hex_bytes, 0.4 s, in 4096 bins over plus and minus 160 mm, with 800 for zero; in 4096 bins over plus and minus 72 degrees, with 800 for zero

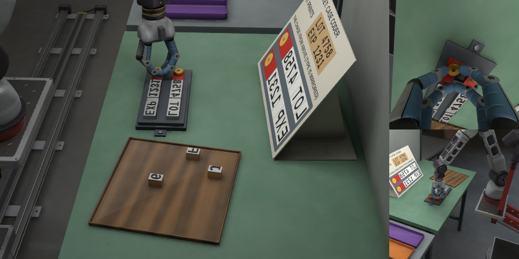R -96 884 1429, 6 99 -13, 92 0 40, 18, tips 18 -18 146, 18 17 146, -18 6 142, -18 -6 142. Camera 927, 0 60 80, 100 1 0

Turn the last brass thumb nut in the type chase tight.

8407617F88BA7F9D31F96800800800800800800800800800800800800
